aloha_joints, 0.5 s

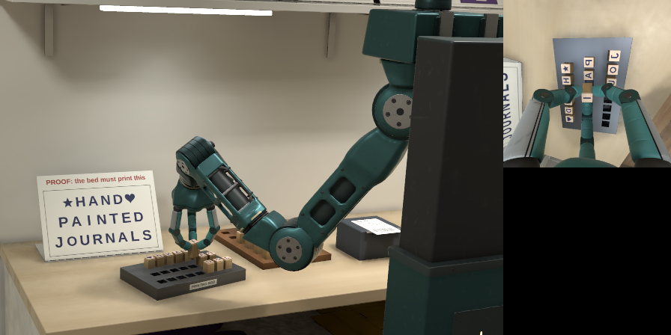R joints -44 28 104 -44 -99 -141, 479 241 84, 16 -10 -98, -95 27 -18, 18, tips 0 -17 152, 15 9 151, -14 8 152. Torso joints 623. Base. Camera -1148 892 649, 88 -42 -22, -42 -90 5
[-0.766, 0.483, 1.812, -0.770, -1.726, -2.468, 0.12, 0.000, -0.017, 0.152, 0.015, 0.009, 0.151, -0.014, 0.008, 0.152, 0.623, 0.000, 0.000, 0.000]

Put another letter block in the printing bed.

[-0.764, 0.444, 1.792, -0.760, -1.678, -2.418, 0.02, 0.000, -0.012, 0.150, 0.010, 0.004, 0.149, -0.009, 0.004, 0.150, 0.623, 0.000, 0.000, 0.000]
